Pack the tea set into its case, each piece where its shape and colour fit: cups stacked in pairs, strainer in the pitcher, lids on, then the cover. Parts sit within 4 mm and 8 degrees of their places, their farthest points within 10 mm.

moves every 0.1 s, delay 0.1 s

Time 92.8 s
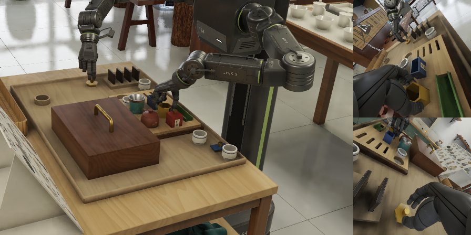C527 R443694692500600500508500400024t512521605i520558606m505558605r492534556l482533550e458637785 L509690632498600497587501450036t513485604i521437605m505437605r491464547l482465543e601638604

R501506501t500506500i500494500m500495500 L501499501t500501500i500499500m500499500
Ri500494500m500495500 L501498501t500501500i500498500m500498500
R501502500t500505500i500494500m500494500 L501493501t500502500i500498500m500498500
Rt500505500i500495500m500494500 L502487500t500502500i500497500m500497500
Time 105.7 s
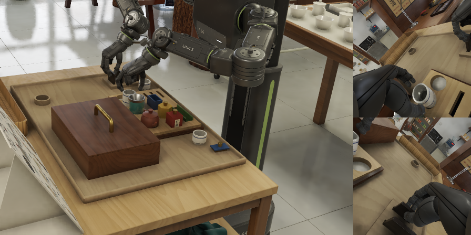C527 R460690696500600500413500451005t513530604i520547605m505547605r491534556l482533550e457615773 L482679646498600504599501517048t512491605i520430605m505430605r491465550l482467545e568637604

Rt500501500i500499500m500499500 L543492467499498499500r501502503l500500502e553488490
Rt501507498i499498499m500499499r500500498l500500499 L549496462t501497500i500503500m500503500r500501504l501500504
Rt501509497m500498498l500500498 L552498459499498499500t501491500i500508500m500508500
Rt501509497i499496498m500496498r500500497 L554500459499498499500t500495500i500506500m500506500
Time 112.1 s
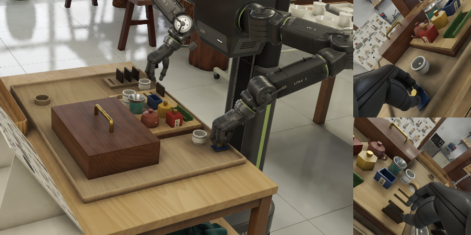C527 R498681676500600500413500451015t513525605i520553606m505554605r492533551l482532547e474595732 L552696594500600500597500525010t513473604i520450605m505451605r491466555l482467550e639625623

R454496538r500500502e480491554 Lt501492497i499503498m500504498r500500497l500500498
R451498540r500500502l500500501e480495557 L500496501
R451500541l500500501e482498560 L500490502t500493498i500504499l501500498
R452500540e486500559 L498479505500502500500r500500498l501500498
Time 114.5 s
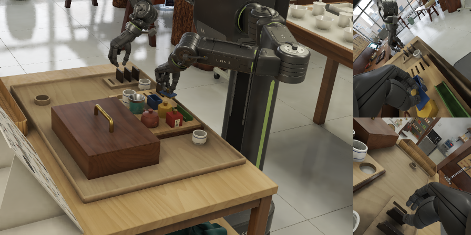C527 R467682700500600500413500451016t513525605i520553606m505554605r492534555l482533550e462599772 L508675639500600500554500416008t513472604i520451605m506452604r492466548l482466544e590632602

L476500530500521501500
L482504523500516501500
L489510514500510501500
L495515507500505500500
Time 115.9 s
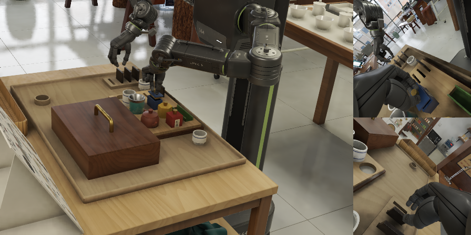C527 R467682700500600500413500451016t513525605i520553606m505554605r492534555l482533550e462599772 L500682647500600500534500406008t513472604i520451605m506452604r492466548l482466544e576636602

L500503501
L501504501
L501506501
hold
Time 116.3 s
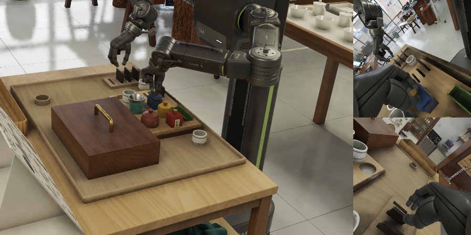C527 R467682700500600500413500451016t513525605i520553606m505554605r492534555l482533550e462599772 L500683647500600500534500406008t513472604i520451605m506452604r492466548l482466544e576636602

hold
hold
L500502501
hold
hold
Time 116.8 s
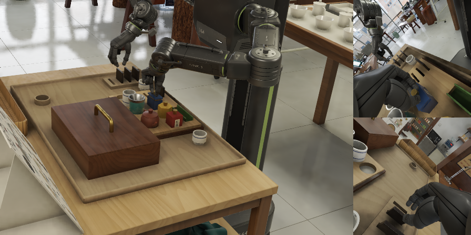C527 R467682700500600500413500451016t513525605i520553606m505554605r492534555l482533550e462599772 L500684647500600500535500406007t513472604i520451605m506452604r492466548l482466544e576636602

R501507501 L501505501
R501514501 L501509501t501494498r500499500l500499499
R501520501 L501513501
R501519501 L501514500t501494499m500502500
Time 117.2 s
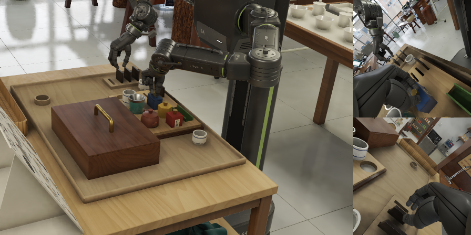C527 R467685700500600500413500451016t513525605i520553606m505554605r492534555l482533550e461601771 L500685647500600500535500406008t513472604i520451605m506452604r492465548l482465543e576637603

R501515501e496509493 L501512500r499499500
R501511500t500504500i500496500m501497500 Lt500494499i499502500l500500501
R500507499t500506500i500494500m501495500 L501507500
R500505499t500506500i500494500m500495500 L501502500t500496499
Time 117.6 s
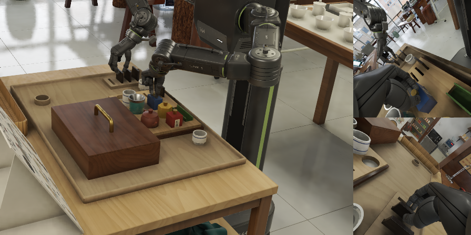C527 R467689700500600500413500451010t513528605i520550606m506551605r492534555l482533550e460604769 L500685647500600500535500406007t513472604i520452605m506452605r491464548l481465543e576637603

Rt500506500i500494500m500494500 L501500500t500498500i500501500m500501500l500500499
Rt500506500i500493500m500494500 L501499500t500501500i500499500m500499500
Rt500501499i500499499m500496499 L501498500t500501500i500498500m500498500
Rt501507497i499496498m500498498 Lt500502500i500498500m500498500
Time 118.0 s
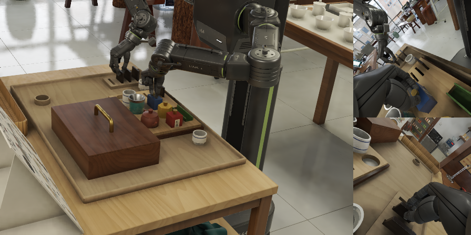C527 R467690700500600500413500451004t512530606i521546606m506546606r492534555l482533550e460604769 L500685647500600500535500406010t513473604i520450605m506451605r491464548l481465543e576637603

Rt501512496i498495498m499498498r500500498l501500498 L501493501t500503500i500497500m500497500
L502486500t500502500i500498500m500498500
Rt501510497r500500497 L506478494500496500500t500507500i500493500m500491500r500501502l500500501
Rt501509497m500496498l500500498 L512473486500490500500t500513500i500487500m500486500r501502503l501502504
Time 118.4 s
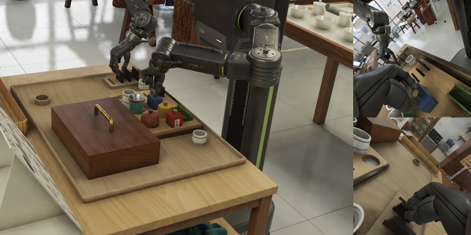C527 R467690700500600500413500451003t512532605i520547606m505548605r492534553l482533548e460604769 L501681647500600500535500406017t513476604i520446605m506446605r491465548l481465543e577636602

R500497501 L519477476500484500500t500517500i500483500m500482500r500501502l501503504
R501494501r499500498l500500498 L525485468500479500500t500512500i500487500r500501505l500501503
R502489499 L529494464500476500500l500500503
R505484497r500500498l500501498 L530498462500475500500i500497500l501500503
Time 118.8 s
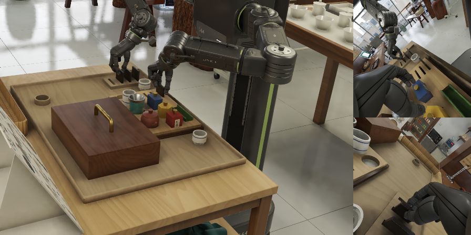C527 R467689700500600500413500451003t512531605i520547606m505547605r492534551l482533546e460604769 L508676638500600500553500415050t513492604i520430605m506429605r491466553l481467547e590633602

R511478490 L531499461500475500500r500500502
R519474481e507482480 L530499461500474500500
R530479470r500501499l500501499e508483462 L531499461500474500500l500500501
R540486461e512486444 L531500461499474500500
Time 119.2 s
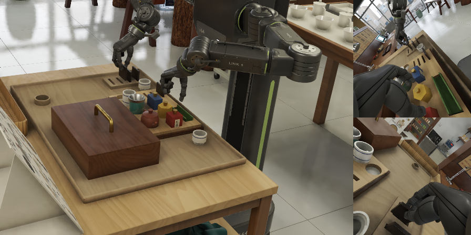C527 R472681695500600500413500451003t512531605i520546606m505547605r492534549l482534544e462599764 L517675625500600501575501434051t513493604i520429605m506429605r491466555l482467550e607631605

R546493455e519484432 L531500461499475499500
R549497452e525487428 L530500461500475499500
R548499453e527493432 L530503461500475500500
R546500456e526500440 L530507462500475500500
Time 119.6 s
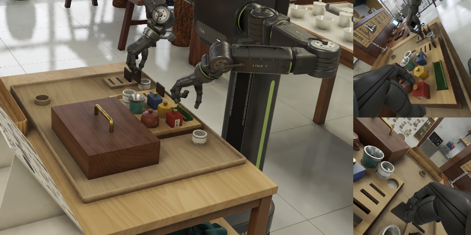C527 R487680680499600501413500451003t512531605i520546606m505547605r492535549l482535544e469594742 L528676612500600501591500458052t513493604i520429605m506429605r491466555l482467550e621628610

R539500463e526499451 L527517466499477500500
R531500472e522499463 L522525472499481500500
R519501482e515500477 L515526482499487500500
R510503491 L509521491
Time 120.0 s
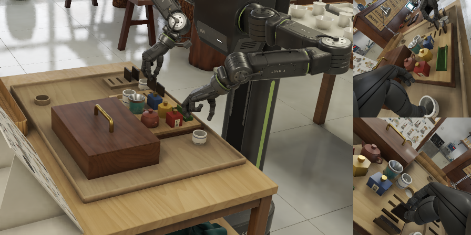C527 R498680670499600501413500451003t512531605i520546606m505547605r492535549l482535544e477594729 L535683602500600500598500479052t513493604i520429605m506429605r491466555l482467550e628627614

R504507497 L504513497
R501510501e495513496
L500502501
hold
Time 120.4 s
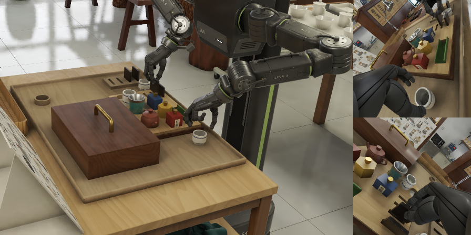C527 R499683669500600500413500451003t512531605i520546606m505547605r492535549l482535544e477597727 L536686601500600500598500481052t513493604i520429605m506429605r491466555l482467550e629627615

R501501501
R501500501
hold
hold
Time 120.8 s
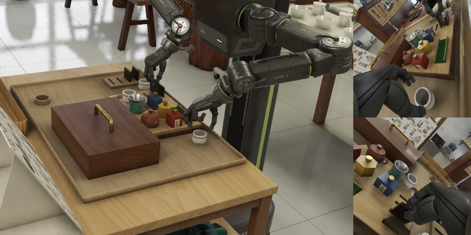C527 R499683669500600500413500451003t512531605i520546606m505547605r492535549l482535544e476598727 L536686601500600500598500481052t513493604i520429605m506429605r491466555l482467550e628627615

R500500502498502500500e497504501
R500501502496504500500e496509500
R500502502496504500500
R501503501
R501505501
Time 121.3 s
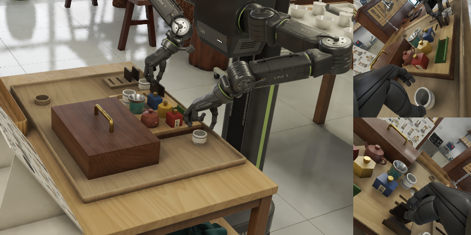C527 R499684669500600497411498454003t512531605i520546606m505547605r492535549l482535544e475600727 L536686601500600500598500481052t513493604i520429605m506429605r491466555l482467550e628627615

R501505501
R500504501
hold
hold
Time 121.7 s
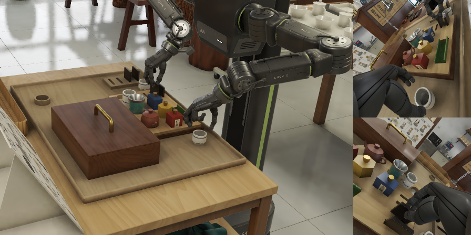C527 R499685669500600497411498454003t512531605i520546606m505547605r492535549l482535544e475601726 L536686601500600500598500481052t513493604i520429605m506429605r491466555l482467550e628627615

hold
R501504502t502511496i499493497r500501499e498508498 L500506502
R501508502t503513495i498492497m499495498l500500499e496512498 L500514502
R501510501e496514497 L501519502
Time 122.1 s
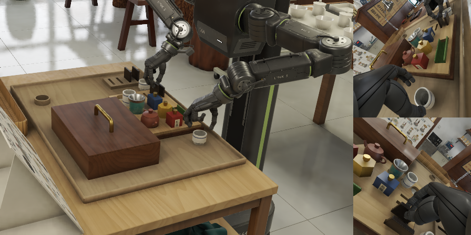C527 R499686669500600497411498454002t513531605i521546606m505547605r492535548l482535544e475603726 L536688602500600500598500481052t513493604i520429605m506429605r491466555l482467550e628627614

R500508501t502510497i498494498m500496499 L501518501
Rt500503499i500498499m500499499 L501514501
R500500501t500499500i501500500m501500500l500500501 L500509501500499500500t500496500i500503500m500503500
Rt500499500i500501500m500501500 L500505502t500494500i500509500m500508500
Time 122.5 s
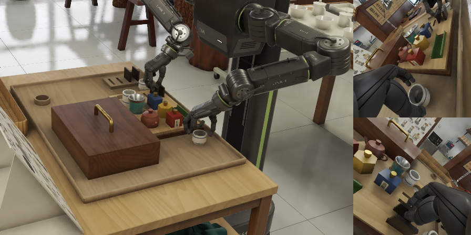C527 R499689669500600497411498454004t512530605i521547606m505548605r492536548l481535543e474605726 L536693601500600500598500481050t513492604i520429605m506429605r491466555l482467550e627628614

R500498501t500498500i500502500m500502500 L500503502t500494500i500511500m500511500
R499495502t500498500i500503500m500503500e503494500 L501501502500500500500t500495500i500505500m500505500
R497489502t500496500i500504500m500504500e505486502 Lt500500501m500502500
R491479503500499501500t500498500i500504500m500502500r500500501l501499502e505474510 L501500501t500495500i500501500
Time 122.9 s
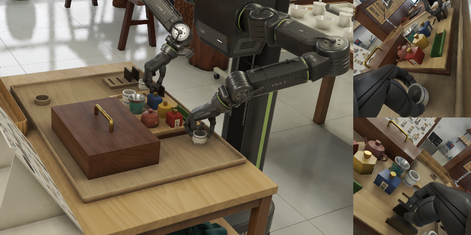C527 R499687669500600497411498454010t512528605i521550606m505551605r492536548l481535544e474603726 L536694602500600500598500482039t513488604i520437605m506436605r491466555l482467550e627628614

R483469504500498500500r500500503l501499503e501470521 Lt501491499i499504499m500503499r500500498l500500498
R470460506500497500500r500499503l500500503 Lt501487498i499505499m499505499l501500498
R460456508501496500500l500500503 Lt501489498i499505499r500500497
R450457509501495500500r500498503l500500501 L499495502t500488498i500507499m500507498l501499498
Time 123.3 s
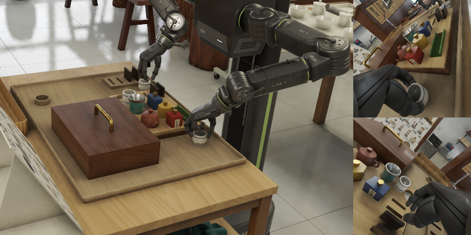C527 R491676670500600497412498452013t512526605i521552606m505552605r492535551l482534547e473594735 L536694602500600500598500482037t513486604i520437605m505436605r491466553l482467548e627628614

R445462510501494500500r500498503l500500501 L497488504r500500498
R442471510501493500500l500500501 L492476509r500500498l500500498
R441481511501493500500i499499500r500500502l501499502 L486466516500499500500r500500498l500500498
R441490511501494500500 L476457525500498500500
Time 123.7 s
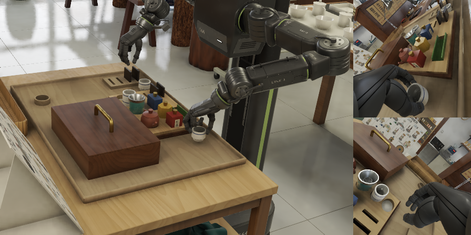C527 R473666672500600498416499446013t512526605i520552606m505552605r492533554l482534549e468591751 L534688604500600500598500482036t513486604i521438605m506437605r492466551l482467546e627627614

R441496511501494500500 L468453532500497500500r500500498l500499498
R440499511500494501500 L461454539500497500500
R441500511500494501500 L458458542500496500500
R446500511500494501500 L456469544500496500500t501488498i499506499r500499499l500499499
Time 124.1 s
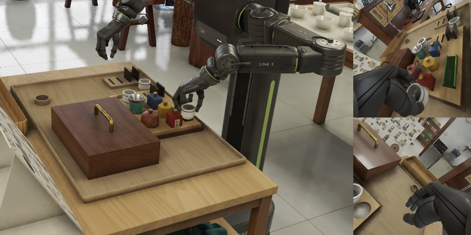C527 R454665674501600499420500440012t512526605i520552606m505552605r492533555l483533550e464596761 L523674614500600500599500485036t512486604i521438605m506437605r492467549l482466544e619628609

R453499510500495501500 L456479545500496501500e447504481
R464500508500496501500 L455489545500496501500e442503483
R475500506 L455494545500496501500e439503487
R486502504 L456498545r500499499e437502490
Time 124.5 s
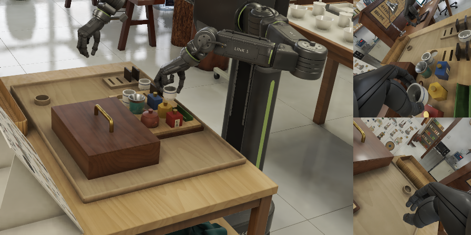C527 R440665676500600500423500436012t512526605i520552606m505552605r492533555l483533550e462599765 L508669628500600500599500490036t513486604i520438605m506437605r492466548l482465543e602630603

R493504502500499500500 L456499546500496501500
L456499546500496501500
L456499546500496501500
L455499545500497501500
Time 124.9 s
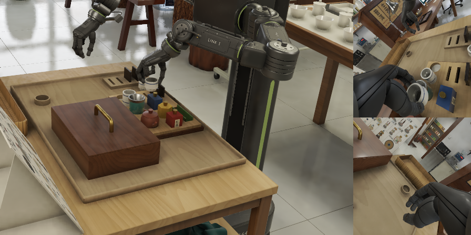C527 R438667677500600500424500435012t512526605i520552606m505552605r492533555l483533550e461600765 L493669641500600500600500494036t513486604i520438605m506437605r492465547l482465543e581631602

L456501544500497500500
L459506542500497500500
L464513537500497500500
L472523529500497501500e462511515
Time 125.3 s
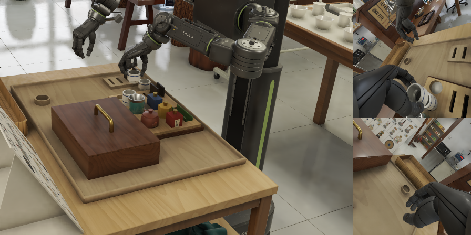C527 R438667677500600500424500435012t512526605i520552606m505552605r492533555l483533550e461600765 L479671654501600500600499497036t513486604i520438605m506437605r492465547l482465543e560632606

L481532521e473515513
L490537513e486517508
L496538506
L499530502
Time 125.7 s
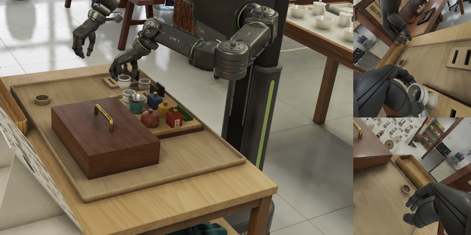C527 R438667677500600500424500435012t512526605i520552606m505552605r492533555l483533550e461600765 L473681660500600500600500499036t513486604i520438605m506437605r492465547l482465543e554637609

L501522500
L501512500
hold
hold
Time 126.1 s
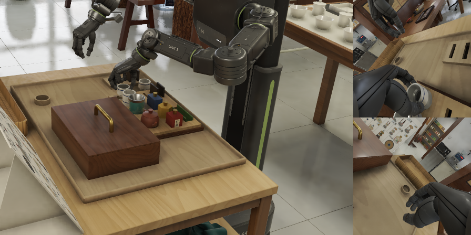C527 R438667677500600500424500435012t512526605i520552606m505552605r492533555l483533550e461600765 L473687660500600500600500499036t513486604i520438605m506437605r492465547l482465543e554640609

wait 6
R502500500 L501500501
L500501500
L500507500
R501499501 L500512500
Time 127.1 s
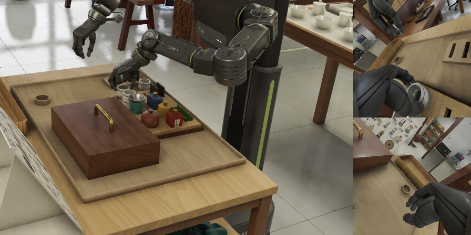C527 R439667676500600500424500435012t512526605i520552606m505552605r492533555l483533550e461600765 L473688659500600500600500499036t513486604i520438605m506437605r492465547l482465543e554641609

L501513501
L501510501
L501506501
hold
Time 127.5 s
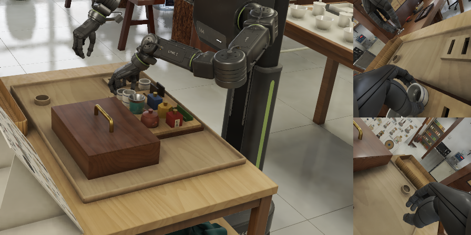C527 R439667677500600500424500435012t512526605i520552606m505552605r492533555l483533550e461600765 L473692659500600500600500499036t513486604i520438605m506437605r492465547l482465543e554643610

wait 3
L501500501
L501501501t501490499i499505500m500505500r500499499
Lt500497500i500502500m500502500r500499500
L501499500t500501500i500499500m500499500r500501500
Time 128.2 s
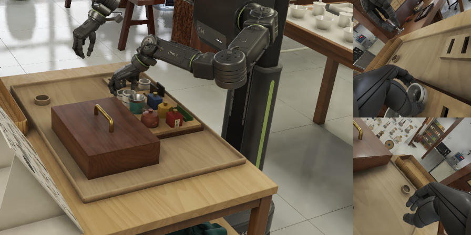C527 R439667677500600500424500435012t512526605i520552606m505552605r492533555l483533550e461600765 L473692660500600500600500499037t513486604i520437605m506437605r492464547l482465543e554643610

Lt500501500r500501500
L501498500t500501500i500498500m500498500
L501494501t500502500i500497500m500497500
L501487502t500504500i500496500m500496500
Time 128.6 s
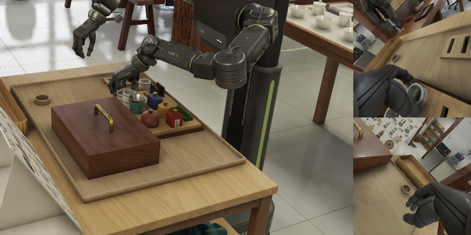C527 R439667677500600500424500435012t512526605i520552606m505552605r492533555l483533550e461600765 L473692659500600500600500499041t513488605i520436605m506435605r492465547l482465543e554643610

L501477507500498500500t500503500i500496500r500500501l500500501
L501469514500495500500m500498500r500501503l500500502
L502469527500491500500i500498500l500502504e477483510
L502474539500487500500r500501505l500501502e466476517
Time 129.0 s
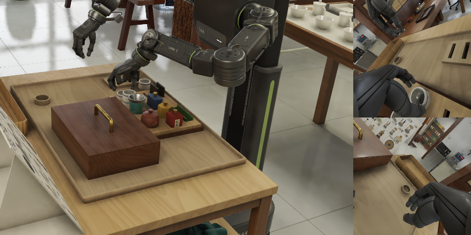C527 R439667677500600500424500435012t512526605i520552606m505552605r492533555l483533550e461600765 L473685662500600500600500502047t512491605i520431605m506431605r492466549l481465545e551639611

L503484551500483500500l501502504e454468527
L503492559500481500500t500497500i499503500m500503500r500500505l501501504e446463537
L503497564500479500500t500491500i499509500m500509500e442455550
L503499565500478500500t500488500i500512500m500512500e443445562
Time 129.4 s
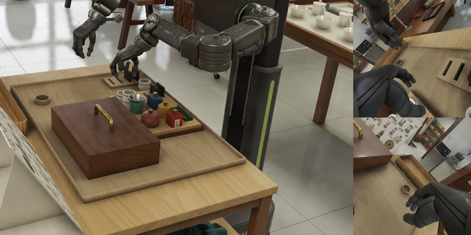C527 R439667677500600500424500435012t512526605i520552606m505552605r492533555l483533550e461600765 L473680678500600501598500520045t513490605i520432605m506433605r492466555l482467549e535628620

L504499562499479500500t500489500i500512500m500512500e449442571
L504499555499481500500t500491500i500506500m500505500e460447572
L503499544500484500500t500496500i500504500m500504500e473458562
L503500532500488500500t500500499i500501500m500501500e483471548
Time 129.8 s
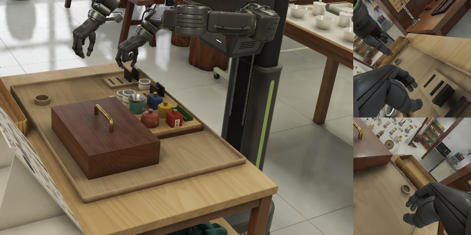C527 R438667677500600500424500435012t512526605i520552606m505552605r492533555l483533550e461600765 L473680697500600500591500541020t513477605i520445605m506445605r492466556l482467550e520611642

L502502519t500496499i500504499m499504499r500500499l500500499e490485531
L502504509t500498500i500501500m500501500r499500500l500500499e495495515
L501504503t500498500i500502500m500502500
Lt501494498i499503499m500503499r500500498l500500499
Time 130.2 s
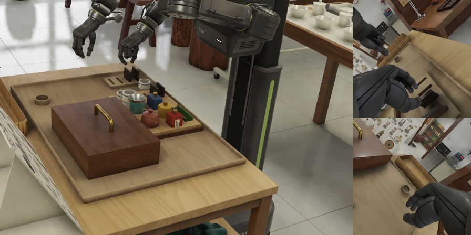C527 R438667677500600500424500435012t512526605i520552606m505552605r492533555l483533550e461600765 L473681704500600500587500549015t513475604i520447605m505447605r491466555l482467549e517607650

Lt500500501i500499500m500499500r501500500l500500501
Lt500501500
Lt499503501r500500501
hold
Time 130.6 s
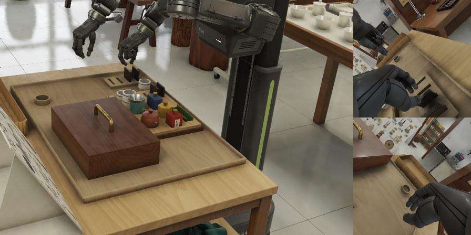C527 R438667677500600500424500435012t512526605i520552606m505552605r492533555l483533550e461600765 L473682704500600500587500549015t513474604i520447605m505447605r492466555l482467550e517608650

hold
hold
L502499499
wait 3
L501507500500499501500
L501515501e496514499
